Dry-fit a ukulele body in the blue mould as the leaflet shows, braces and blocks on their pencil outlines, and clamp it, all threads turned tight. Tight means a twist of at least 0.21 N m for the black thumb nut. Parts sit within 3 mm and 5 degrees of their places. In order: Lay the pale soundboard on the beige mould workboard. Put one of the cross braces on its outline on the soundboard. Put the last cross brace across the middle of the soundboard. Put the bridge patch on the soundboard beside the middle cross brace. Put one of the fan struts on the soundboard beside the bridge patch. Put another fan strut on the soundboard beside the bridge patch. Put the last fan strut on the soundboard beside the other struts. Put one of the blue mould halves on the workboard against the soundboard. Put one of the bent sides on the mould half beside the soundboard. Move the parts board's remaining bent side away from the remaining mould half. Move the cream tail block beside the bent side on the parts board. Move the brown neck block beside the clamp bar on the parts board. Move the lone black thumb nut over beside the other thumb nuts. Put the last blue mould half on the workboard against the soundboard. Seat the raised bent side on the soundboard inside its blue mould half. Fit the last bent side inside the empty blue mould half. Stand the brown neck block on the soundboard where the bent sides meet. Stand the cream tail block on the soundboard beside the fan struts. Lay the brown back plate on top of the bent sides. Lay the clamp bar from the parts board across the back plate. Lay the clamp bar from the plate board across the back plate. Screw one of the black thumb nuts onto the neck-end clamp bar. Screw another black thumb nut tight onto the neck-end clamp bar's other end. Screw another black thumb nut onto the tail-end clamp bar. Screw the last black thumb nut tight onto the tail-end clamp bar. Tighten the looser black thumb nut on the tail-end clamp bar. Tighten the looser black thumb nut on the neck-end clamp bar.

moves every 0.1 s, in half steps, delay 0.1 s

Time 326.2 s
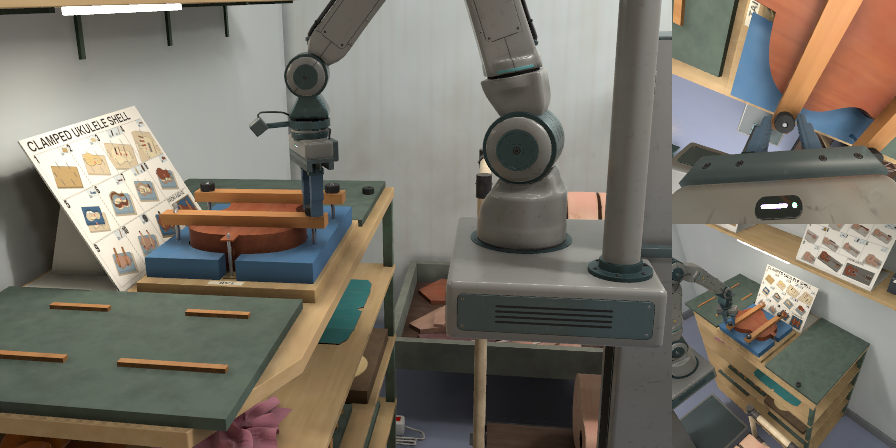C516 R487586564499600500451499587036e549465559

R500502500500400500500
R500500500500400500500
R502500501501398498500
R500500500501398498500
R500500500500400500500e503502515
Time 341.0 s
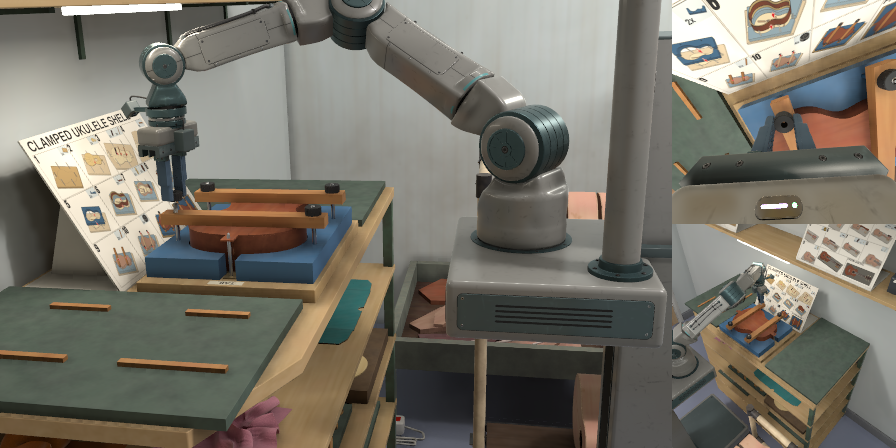C516 R425581577499600501544500590026e508506598

R500512500
R500514500
R500514500
R500516500
R500516500
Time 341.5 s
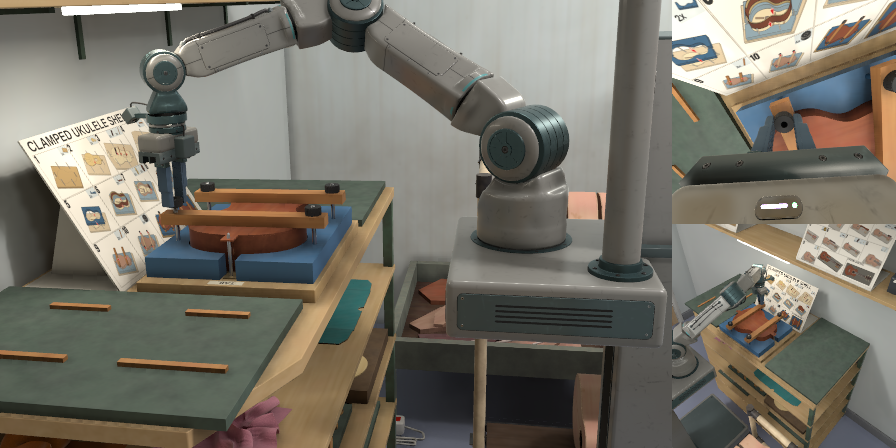C516 R425585577499600500544500590026e508507598

R500510500
R500506500
hold
hold
R500506500500544500500
R500506500500588500500
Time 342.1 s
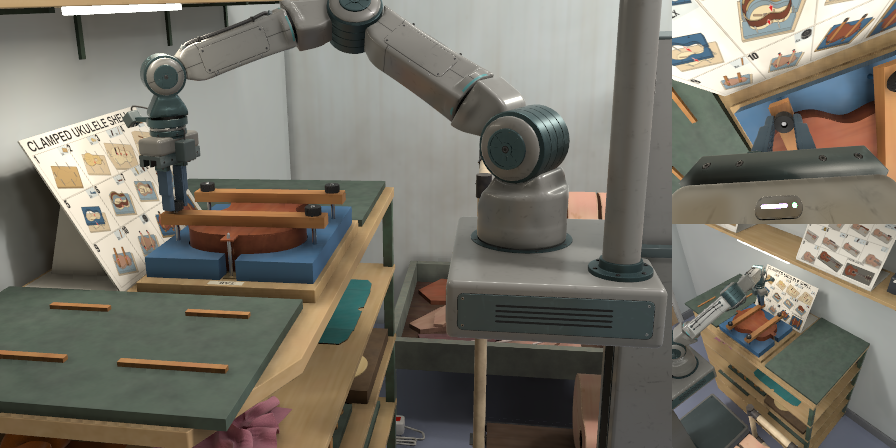C516 R425586577499600500556500583026e508506598

R500506500500604500500
R500506500500608500500e499484478
R500506500500608500500
R500506500500608500500
R500506500500608500500
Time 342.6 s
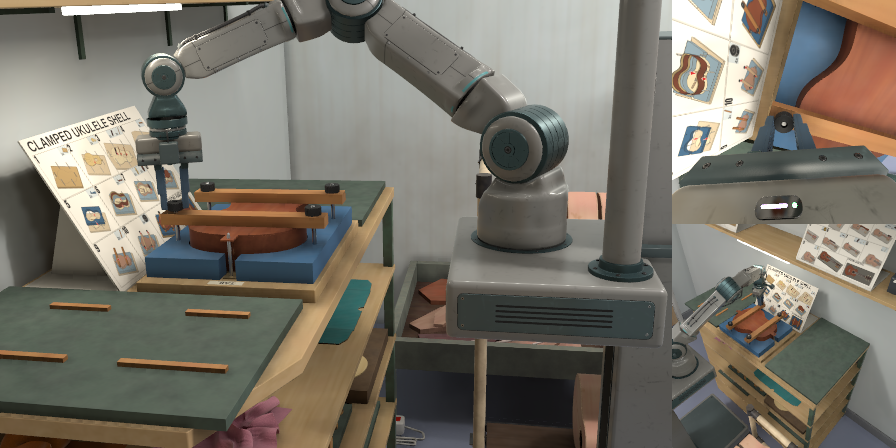C516 R425586577500600501600500498026e507501591

R500506500500608500500
R501506498500608500500
R501506498500608500500e500488477
R501506498500608500500
R500506500499608502500
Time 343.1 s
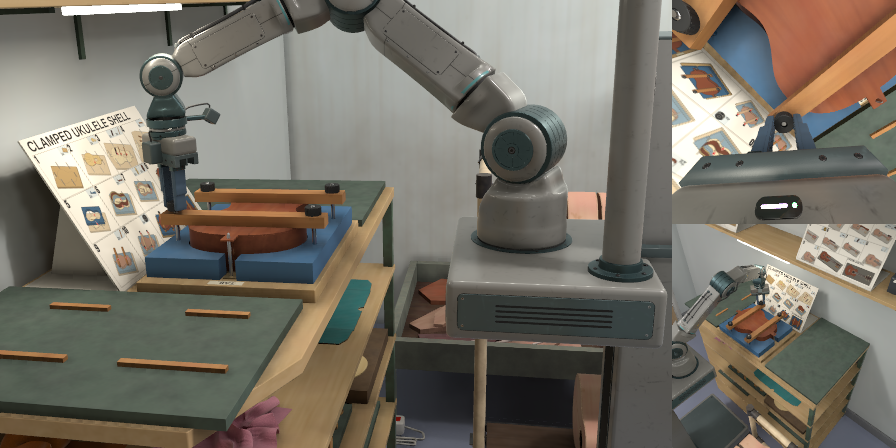C516 R425586577500600501551500414026e507497583

R500506500500608500500
R501506498500608500500
R501506498500608500500
R501506498500606500500e496494475
R501506498500606500500
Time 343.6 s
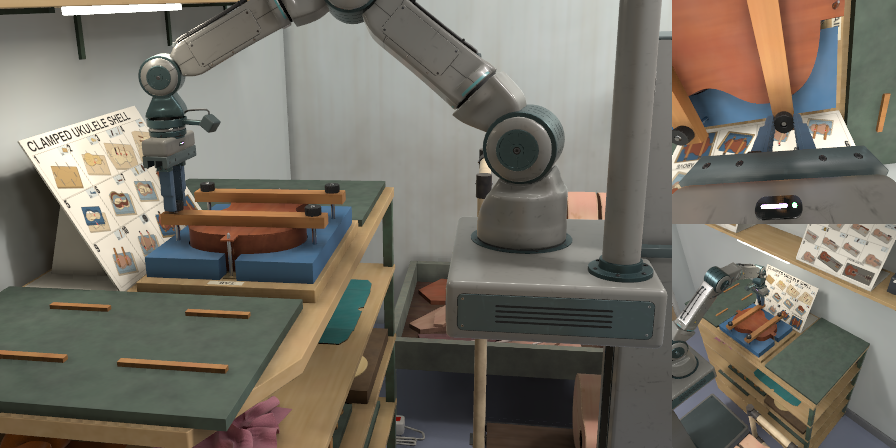C516 R425586577500600501455500411026e506494575

R501506498500608500500
R501506498500608500500
R501506498500608500500
R501506498500608500500
R501506498500608500500e495498476
